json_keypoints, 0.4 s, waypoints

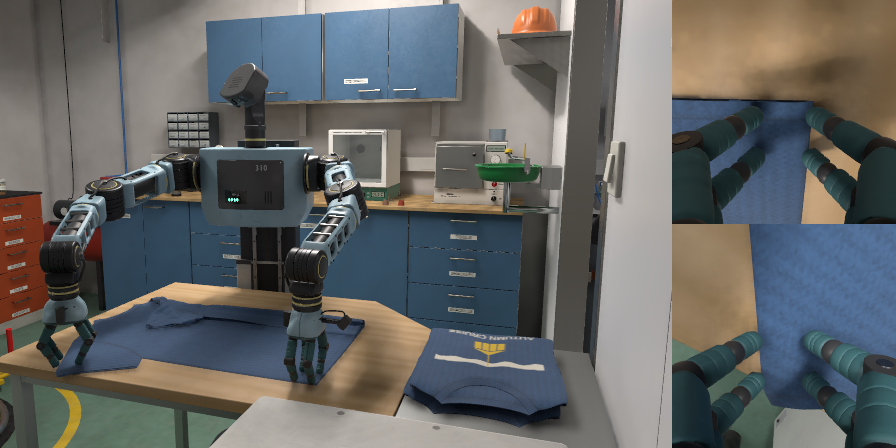R 615 -269 19, 0 0 -100, -37 93 0, 30, tips 18 -23 131, 19 22 131, -19 22 131, -19 -23 131. L 624 255 19, 0 -1 -100, 98 -19 0, 30, tips 19 24 131, 19 -23 131, -19 -23 131, -19 23 131. Base. Camera 1679 454 493, -98 -13 -16, -13 99 0
{"right": {"points": [615.4, -269.1, 138.9, 623.8, -292.4, 18.9, 605.7, -246.3, 18.9], "thumb": [18.2, -23.3, 130.8], "index": [18.6, 22.4, 130.8], "middle": [-18.6, 22.5, 130.8], "ring": [-18.6, -23.2, 131.2]}, "left": {"points": [624.6, 256.3, 138.7, 649.0, 250.8, 18.7, 599.5, 260.2, 18.8], "thumb": [18.6, 23.5, 130.9], "index": [18.6, -23.0, 130.6], "middle": [-18.6, -23.0, 131.0], "ring": [-18.6, 22.7, 130.7]}, "base": [0.0, 0.0, 0.000]}

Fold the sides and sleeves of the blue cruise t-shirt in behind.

{"right": {"points": [614.6, -268.8, 133.6, 623.6, -292.4, 13.7, 605.4, -246.0, 13.6], "thumb": [18.2, -23.1, 131.3], "index": [18.6, 22.7, 130.9], "middle": [-18.6, 22.8, 130.9], "ring": [-18.6, -22.9, 130.7]}, "left": {"points": [624.4, 255.6, 134.5, 649.2, 250.6, 14.5, 599.3, 259.8, 14.6], "thumb": [18.6, 23.6, 130.9], "index": [18.6, -23.4, 130.7], "middle": [-18.6, -23.1, 130.7], "ring": [-18.6, 23.1, 130.8]}, "base": [-0.1, 0.0, 0.000]}
